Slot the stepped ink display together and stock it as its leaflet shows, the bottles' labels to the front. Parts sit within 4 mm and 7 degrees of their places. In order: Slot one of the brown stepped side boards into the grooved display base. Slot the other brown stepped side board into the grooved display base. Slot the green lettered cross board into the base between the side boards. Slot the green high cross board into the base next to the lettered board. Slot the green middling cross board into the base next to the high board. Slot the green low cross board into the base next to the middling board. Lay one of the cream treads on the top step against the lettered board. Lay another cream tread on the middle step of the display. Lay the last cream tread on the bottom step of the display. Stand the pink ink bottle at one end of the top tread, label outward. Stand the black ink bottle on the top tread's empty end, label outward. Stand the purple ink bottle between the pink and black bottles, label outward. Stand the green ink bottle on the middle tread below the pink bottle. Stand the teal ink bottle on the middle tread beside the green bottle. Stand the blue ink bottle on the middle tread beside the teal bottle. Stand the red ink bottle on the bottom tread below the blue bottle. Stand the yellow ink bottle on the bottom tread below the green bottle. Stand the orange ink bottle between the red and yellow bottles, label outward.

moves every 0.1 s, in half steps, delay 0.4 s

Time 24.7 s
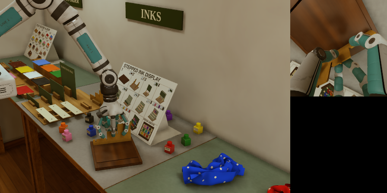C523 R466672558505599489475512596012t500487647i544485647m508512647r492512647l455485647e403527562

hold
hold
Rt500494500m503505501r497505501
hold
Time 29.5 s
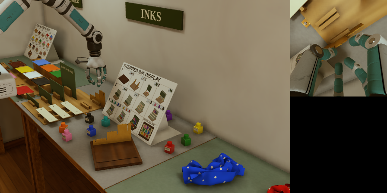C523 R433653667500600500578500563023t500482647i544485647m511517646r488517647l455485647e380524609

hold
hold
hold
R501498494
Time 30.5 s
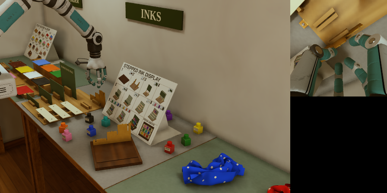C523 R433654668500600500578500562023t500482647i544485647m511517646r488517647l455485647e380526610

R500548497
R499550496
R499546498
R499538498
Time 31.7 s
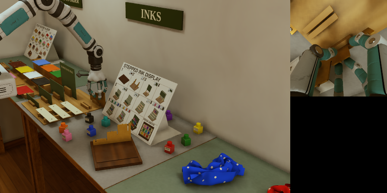C523 R433672668500600500578500562023t500482647i544485647m511517646r488517647l455485647e385536615

Ri494502502m496494500r504494499l506502502
Ri494502501m496494498r505493497
Ri493503501m495493497r505493497l507502501
Rt500501499i492503499m494493495r505493496l508503499
Rt500502499i491503499m495494497l509503499
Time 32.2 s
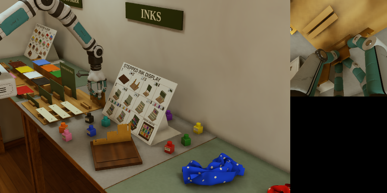C523 R433672668500600500578500562011t500490647i539487648m509513647r491512647l460487648e385536615

Rt500504497i490503498m495495497l509503498
Rt500505497i491503498l509504498
Rt500506496i491504497r505495497l509505498
Rt500507497m492493494r508493495l509506498
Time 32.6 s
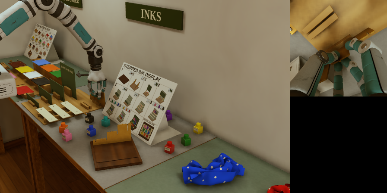C523 R433672668500600500578500562003t500490647i532490649m507507646r494507646l468489649e385536615

R500496497m490491492r510493494l509507497
R500490497m489492492r511492492l510508495
R499482498t500506498r511492492l510509494
R499470498
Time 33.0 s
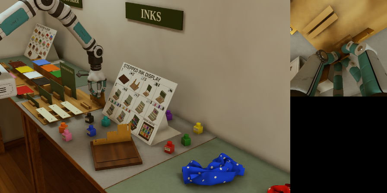C523 R433672668500600500578500562002t500491647i524491648m506506646r494506646l475491648e385536615

R499464498t500499500m495495497r507491494l500502499
R500468497t500499498m495495496r508490492l499502498
R499478496t500499498l498503498
R500486497t500501497l499505498
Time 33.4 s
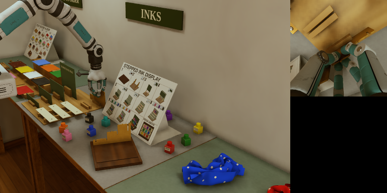C523 R433670668500600500578500562001t500492647i521491647m506507646r495507646l481493647e384535615

Rt500503498r509491492l499508499
Rt500504499r510491492l500510500
hold
R498496494
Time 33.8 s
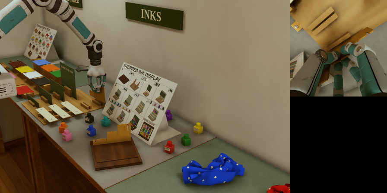C523 R433664668500600500578500562002t500490646i520491647m507506646r495506646l480491646e383531613

R490490488
R483480476
R472466453500496500500
R467456428500492500500
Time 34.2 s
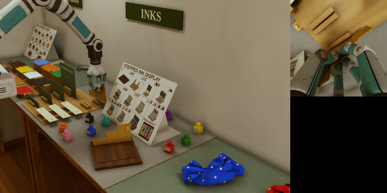C523 R433663668500600500578500562002t500491646i520490647m507506646r495507646l480493646e383531613

R475456409500488500500
R492462398500484500500
R508474393500480500500
R521482393500476500500
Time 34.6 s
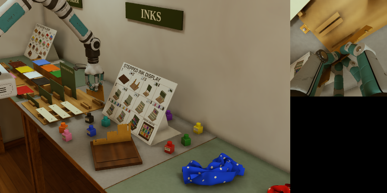C523 R430660663500600500578500563002t500492646i520490647m507507646r495507646l480494647e380525609

R528486392498474501500
R531486392497474500500
R529488391499474498500
R529488391499474498500
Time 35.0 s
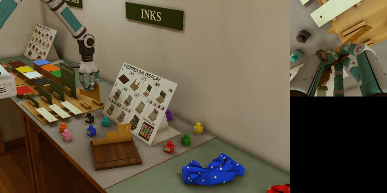C523 R428652642501600501570499572002t500492646i520490647m507507646r495507646l480494647e376513597

R528488392499474498500
R529486393499472498500
R531486392499474498500
R531486392499474498500
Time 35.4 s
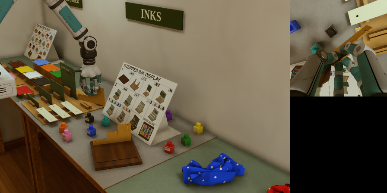C523 R434649619501600501554499584002t500492646i520490647m507507646r495507646l480494647e377508585

R529488393497474500500
R529488393497474500500
R529488393499474498500
R529488393499474498500
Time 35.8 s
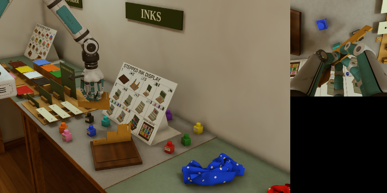C523 R441647595502600501536499593002t500492646i520490647m507507646r495507646l480494647e378506574

R529486393499472498500
R529486393499472498500
R528488392497474497500
R529490393496474498500
